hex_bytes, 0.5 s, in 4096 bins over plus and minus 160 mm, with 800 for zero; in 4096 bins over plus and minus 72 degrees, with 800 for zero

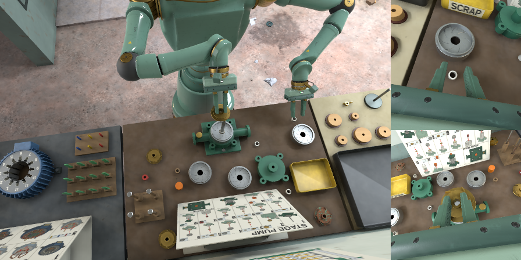R 76 802 387, 8 70 -71, -99 -1 -12, 19. L 441 1019 467, 10 71 -70, -99 0 -14, 33. Base. Camera 1078, -2 93 36, 100 2 0

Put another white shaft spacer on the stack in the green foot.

80A7368787FC804805FFF800800800800800800B3C800800800
